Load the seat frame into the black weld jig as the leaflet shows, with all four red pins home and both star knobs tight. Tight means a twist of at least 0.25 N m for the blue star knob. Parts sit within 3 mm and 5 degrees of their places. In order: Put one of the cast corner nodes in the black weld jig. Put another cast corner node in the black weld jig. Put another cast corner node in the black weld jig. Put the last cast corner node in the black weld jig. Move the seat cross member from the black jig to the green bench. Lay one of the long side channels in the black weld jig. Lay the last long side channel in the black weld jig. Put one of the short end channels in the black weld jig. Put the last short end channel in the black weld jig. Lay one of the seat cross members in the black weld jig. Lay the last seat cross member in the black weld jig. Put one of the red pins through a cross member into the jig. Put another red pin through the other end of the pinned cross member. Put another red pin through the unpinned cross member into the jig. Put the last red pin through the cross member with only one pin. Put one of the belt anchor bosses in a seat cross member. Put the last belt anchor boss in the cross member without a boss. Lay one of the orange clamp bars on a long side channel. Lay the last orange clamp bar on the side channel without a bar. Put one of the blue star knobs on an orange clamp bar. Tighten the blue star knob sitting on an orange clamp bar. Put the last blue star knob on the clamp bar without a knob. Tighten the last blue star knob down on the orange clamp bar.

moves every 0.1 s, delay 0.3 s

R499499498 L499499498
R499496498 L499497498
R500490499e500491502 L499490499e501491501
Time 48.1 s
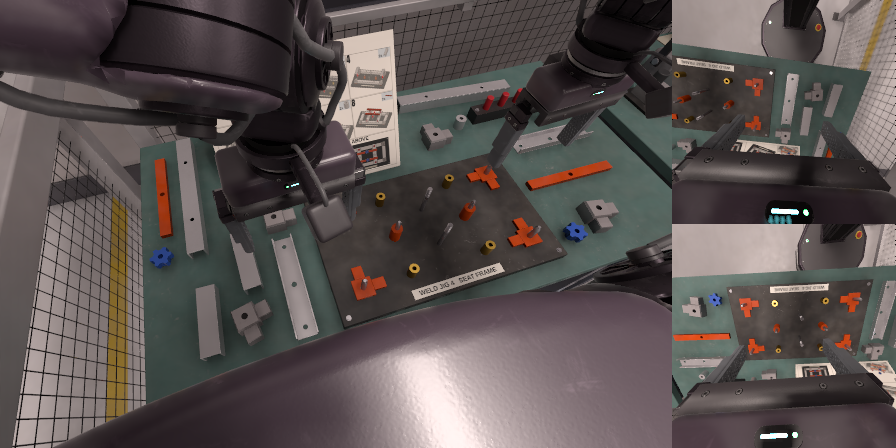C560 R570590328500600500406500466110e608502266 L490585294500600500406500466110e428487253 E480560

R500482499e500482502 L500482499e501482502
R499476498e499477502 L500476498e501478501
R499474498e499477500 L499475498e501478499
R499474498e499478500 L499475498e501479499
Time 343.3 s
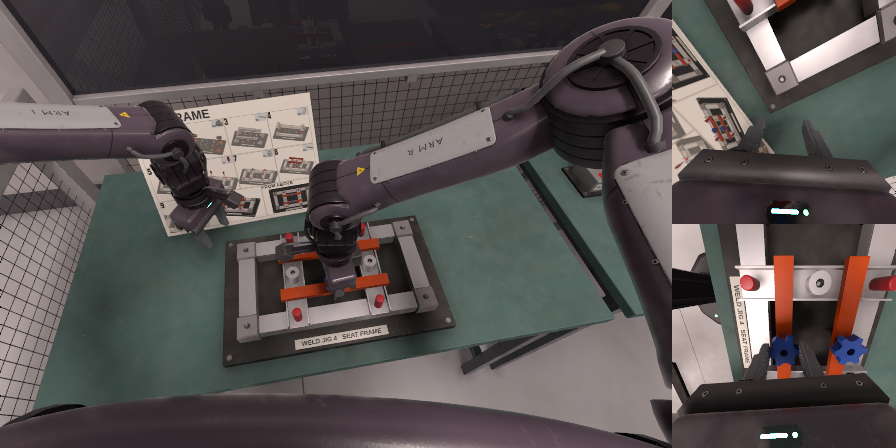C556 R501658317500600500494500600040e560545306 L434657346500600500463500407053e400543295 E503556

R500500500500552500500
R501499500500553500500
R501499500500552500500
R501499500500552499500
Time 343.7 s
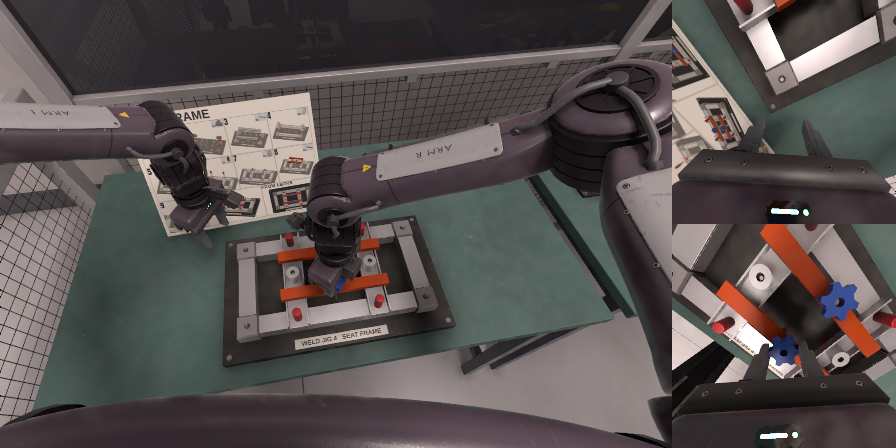C556 R501659317500600500574500567040e565553306 L434657346500600500463500407053e400543295 E503556

R501499500500553500500
R501499500500552500500e503513498
R501499500500552499500e499508499
R501499500500552500500e498502500
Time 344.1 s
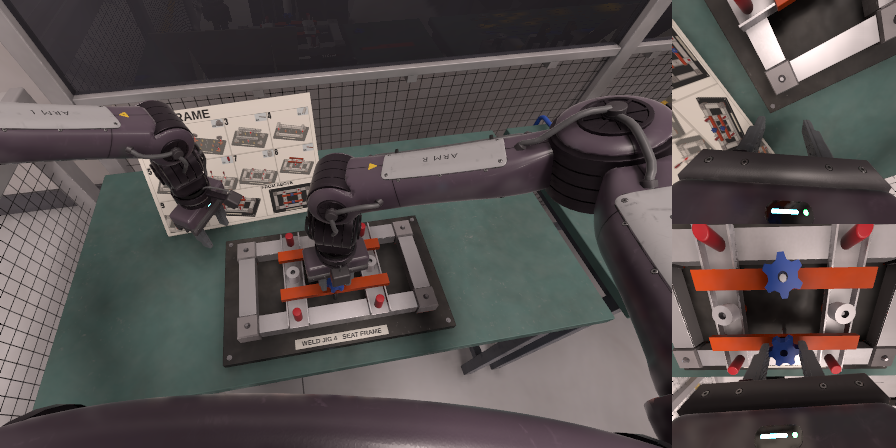C556 R501659317499600500600501494040e568561305 L434657346500600500463500407053e400543295 E503556

R501499500499552500500e499501500
R501499500499552499500e496498501
R502499500499553499500e498501500
R502499500499553499500e498500500
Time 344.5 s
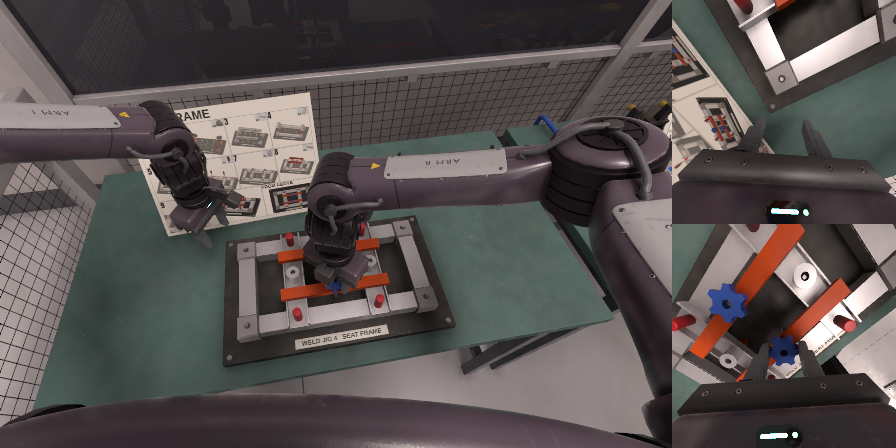C556 R501659317499600500566500425040e569563304 L434657346500600500463500407053e400543295 E503556

R502499499499552499500e498500500
R502499499499552499500e496498501
R502499499499552500500e496499501
R502499499499552500500e497498501
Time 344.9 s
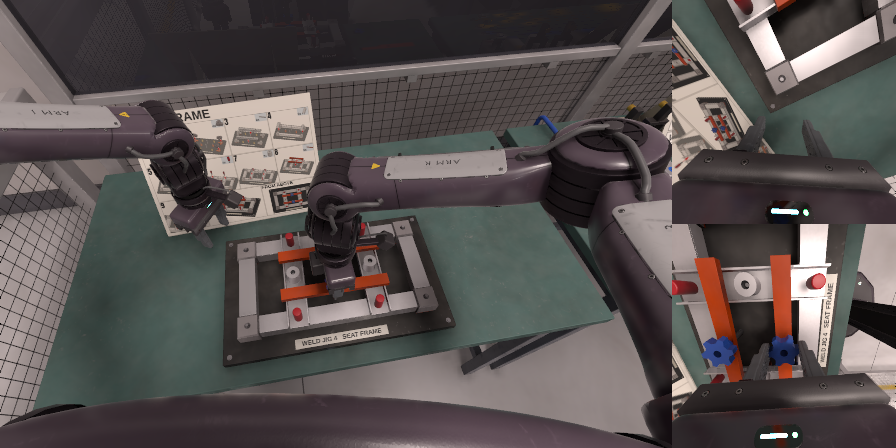C556 R501659317499600500502500400040e569563304 L434657346500600500463500407053e401543295 E503556

R502499499499552500500
R502499499499548500513
R502499499499530500500
hold
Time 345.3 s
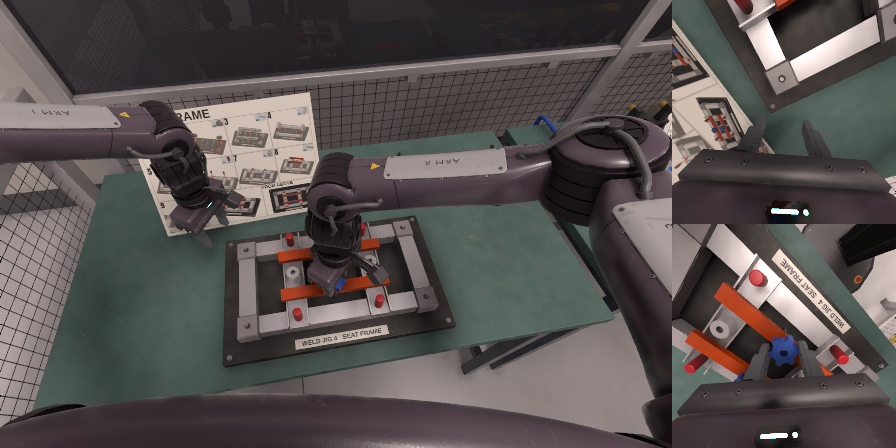C556 R501658317500600501430500428040e569563304 L434656346500600500463500407053e400543295 E503556

hold
hold
hold
hold
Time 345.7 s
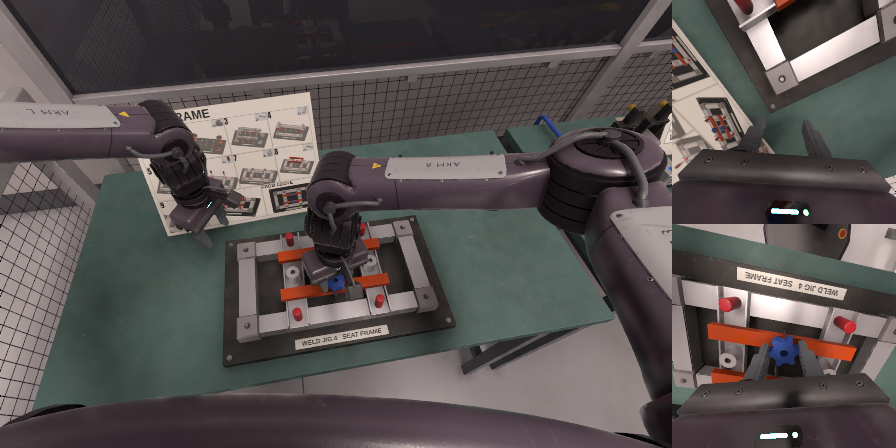C556 R501658317500600501409500458040e569566304 L434656346500600500463500407053e400543295 E503556

hold
R500499498499496500500
R500499498500478500500e496491502
R500499498500458501500
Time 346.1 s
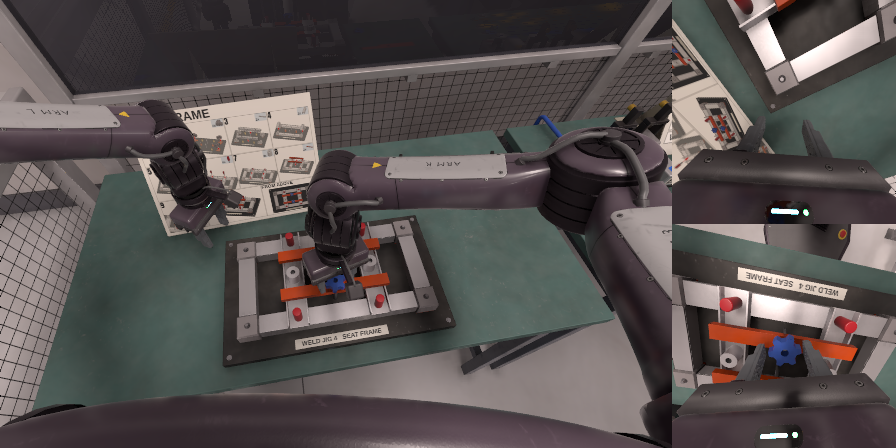C556 R501658317500600500410500457053e569566303 L434656346500600500463500407053e400543295 E503556

R500499498500449501500
R501499499500447500500
R501499499500447500500e491484503
R501499499500447500500
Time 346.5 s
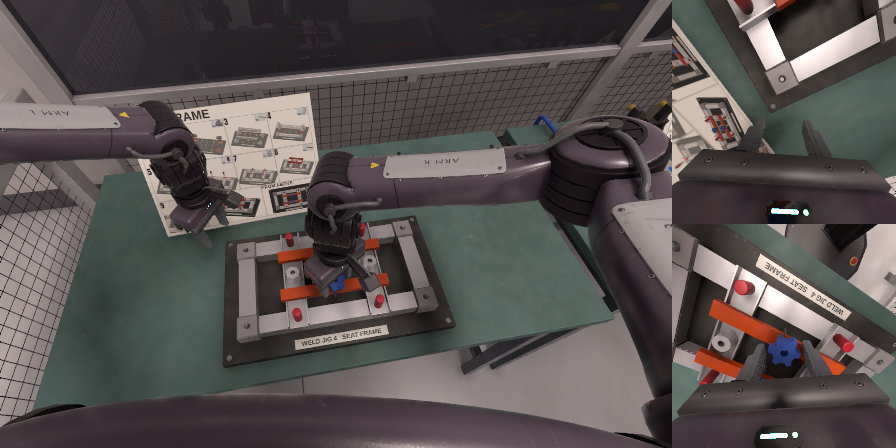C556 R501659317500600500451500413053e568561304 L434657346500600500463500407053e400543295 E503556

R501499499500447500500
R501499498500447501500e492483502
R502500498500447501500
R501499499500447501500
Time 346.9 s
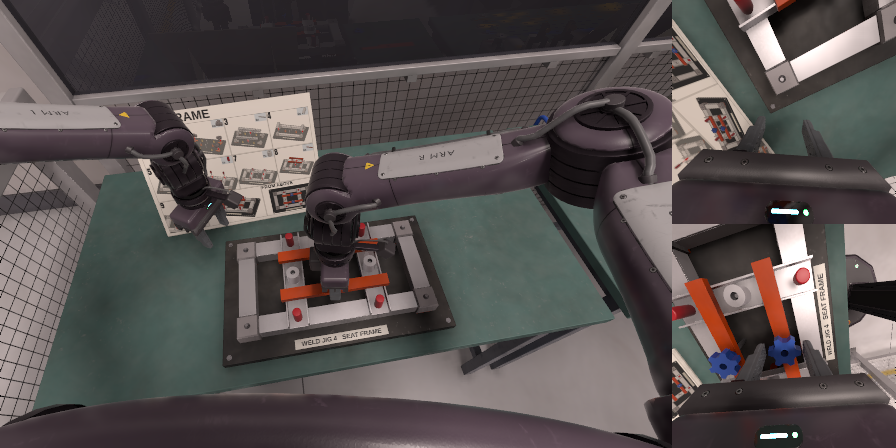C556 R501658317500600500520499402053e565555305 L434657346500600500463500407053e400543295 E503556

R501499499500447500500
R501499499501448500500e487482499
R501499499500448501500
R501499499500447501500
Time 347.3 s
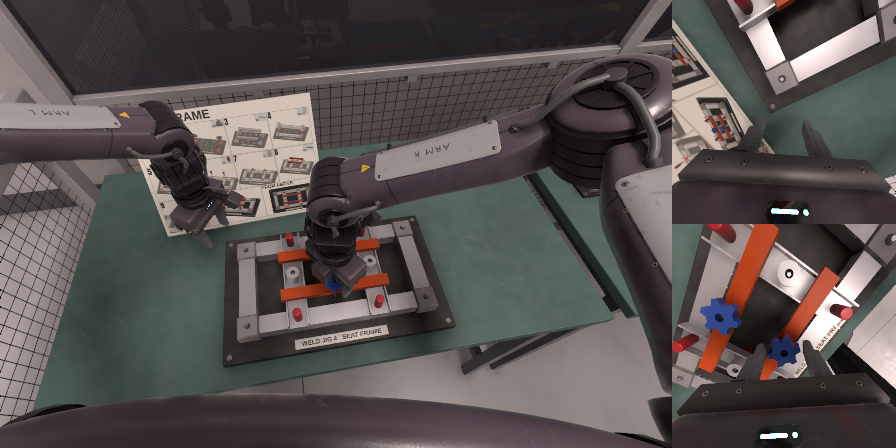C556 R501659317500600499585500447053e561547306 L434657346500600500463500407053e400543295 E503556

R501499499500447501500
R502499498500447500500
R501499499501447500500e491492499
R500500499500448501500e496497500
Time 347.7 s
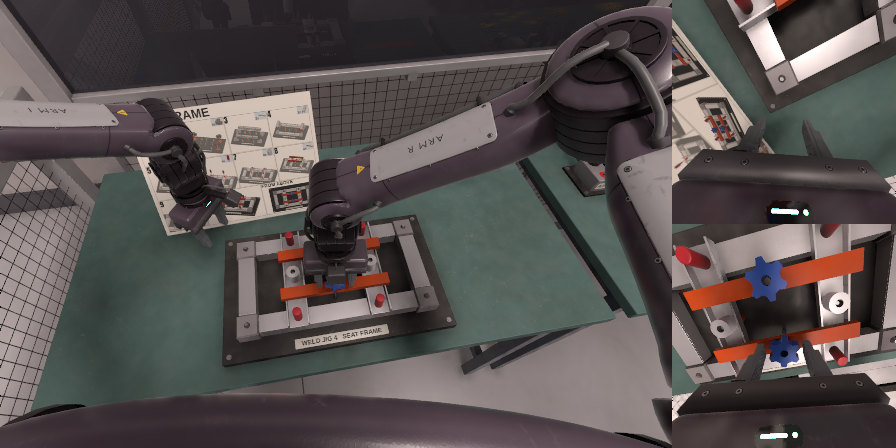C556 R501658317500600499597500524053e557539305 L434656346500600500463500407053e400542295 E503556

R501500499500448501500e497499500
R502499499500447500500e499501500
R501499499500447500500e499502500
R501499499500447501500e502504501
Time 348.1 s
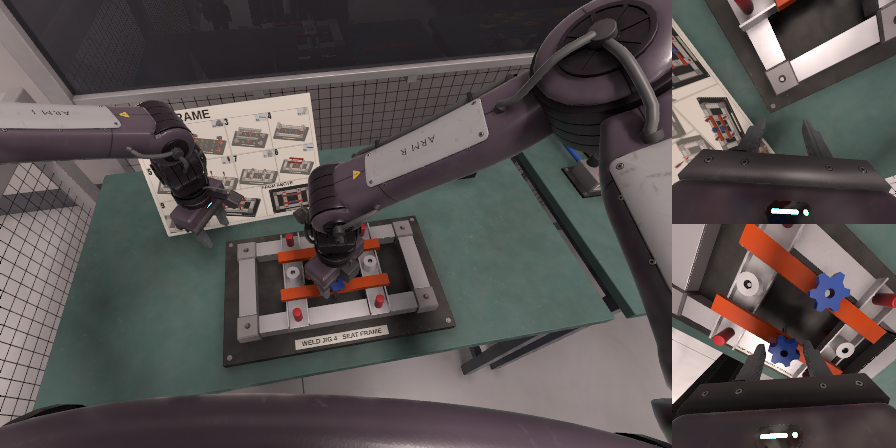C556 R501659317500600499550501586053e554537304 L434657346500600500463500407053e400543295 E503556

R501499499500447501500e499500500
R501500499500447500500e497500500
R501500499500447500500e498501500
R501499499500451501500e498500500
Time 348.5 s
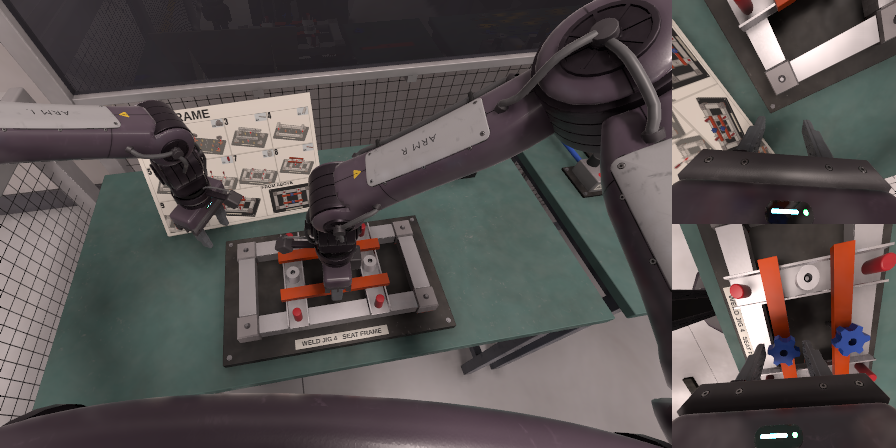C556 R501659317500600499463501593053e554537304 L434657346500600500463500407053e400543295 E503556

R501499499500470500500
R501499499500490500500
hold
R501499498500500500460
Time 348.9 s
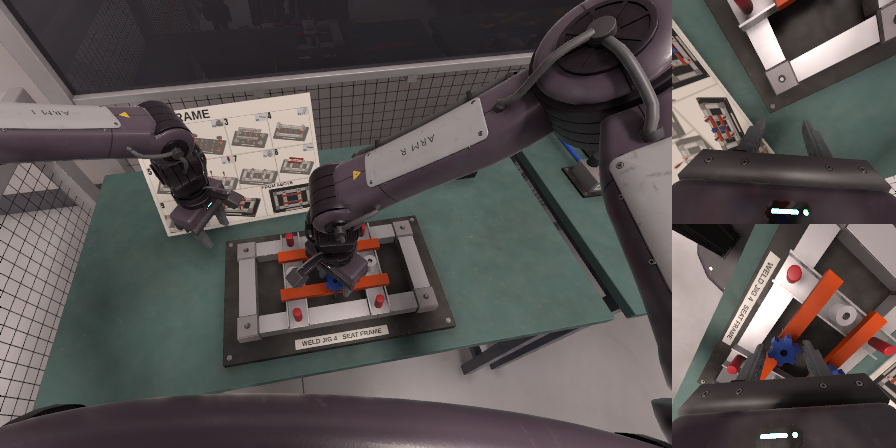C556 R501659317500600499418501558053e553536304 L434657346500600500463500407053e400543295 E503556

R501499498500500500460
R501499499500500500460
R501500499
hold
R501500498501500500460
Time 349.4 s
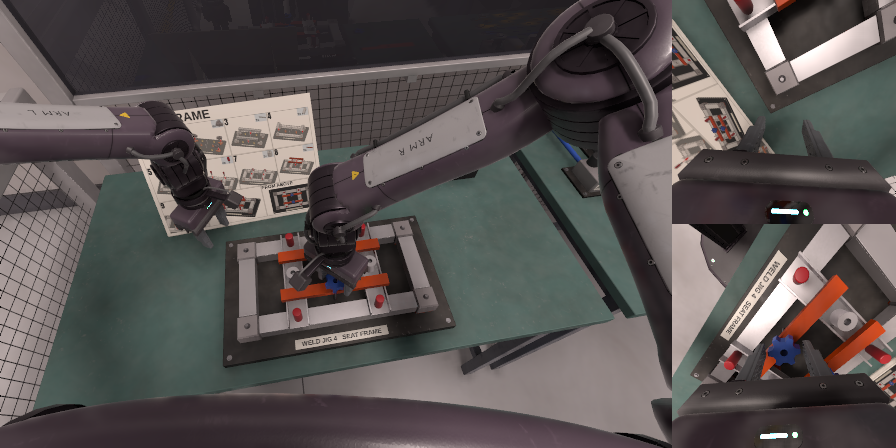C556 R501659317500600499418501558047e553536304 L434657346500600500463500407053e400543295 E503556

hold
hold
R501500498500500501500
hold
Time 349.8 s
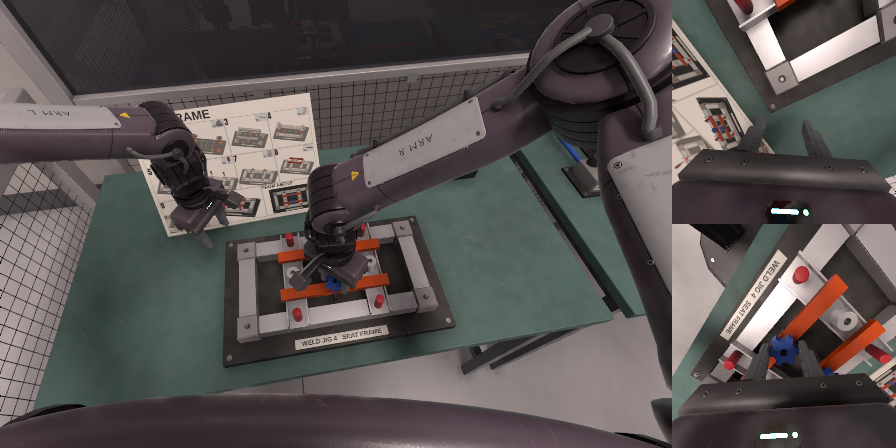C556 R501659317500600500418501558040e553536304 L434657346500600500463500407053e401543295 E503556

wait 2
R500500498500522500500
R500500498500545500500
R500500498500553500500
R500500499500553500500
R500499499500553500500
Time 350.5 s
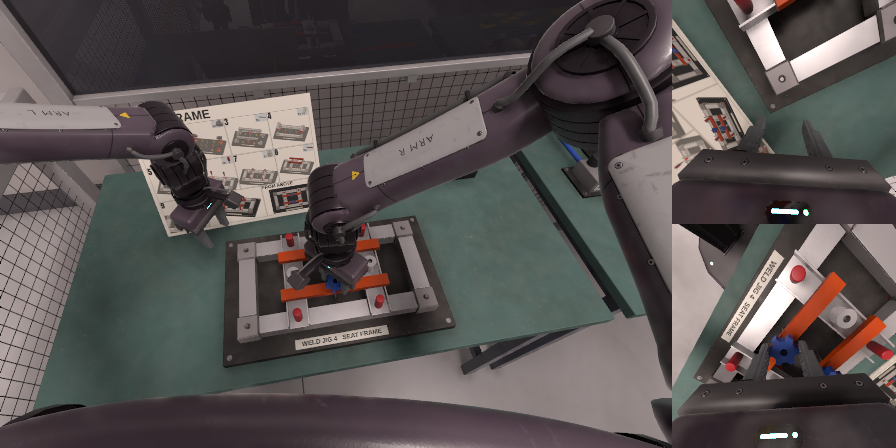C556 R501659317500600500433501574040e556539305 L434657346500600500463500407053e400543295 E503556

R500499499500554500500
R500499499500554500500
R500499499500554500500
R500499500500554500500
